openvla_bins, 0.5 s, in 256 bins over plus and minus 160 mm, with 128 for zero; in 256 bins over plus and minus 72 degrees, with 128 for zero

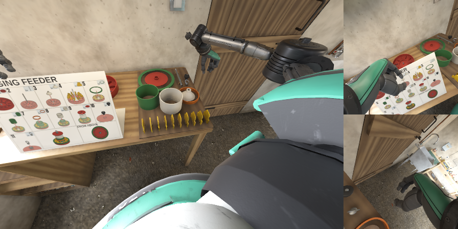R 205 -257 673, 4 64 77, 87 -40 28, 24, tips 15 27 125, 23 66 125, 6 66 125, -10 40 66, -21 39 60. L -425 -112 291, 25 54 80, 16 79 -59, 5, tips 15 -32 124, 15 -61 125, 6 -44 75, -10 -40 66, -22 -39 60. Base. Head -31 50. Camera 518, 3 -60 -80

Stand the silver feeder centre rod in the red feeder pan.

128 128 128 128 128 128 64 128 128 128 128 128 128 128 128 128 128 128 128 128 128 128 128 128 128 128 128 128 14 128 128 128 128 128 128 128 128 128 128 128 128 128 128 128 181 205 114 128 128
